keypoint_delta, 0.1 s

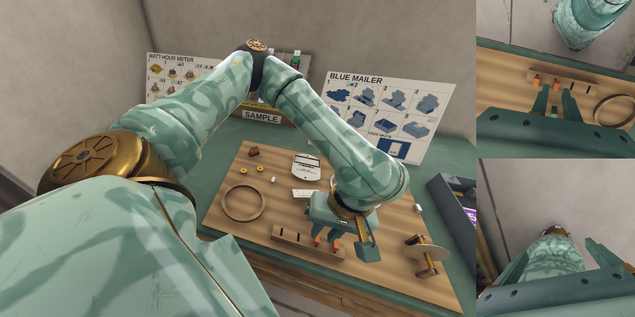R 216 928 -246, -1 100 0, -13 0 -99, 110. L 198 416 176, -1 100 -1, -95 -1 32, 26. Base. Head 58 44. Camera 1368, 0 69 72, 100 0 0

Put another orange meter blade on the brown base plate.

R500500500 L500501500501499500501499500 B500500500
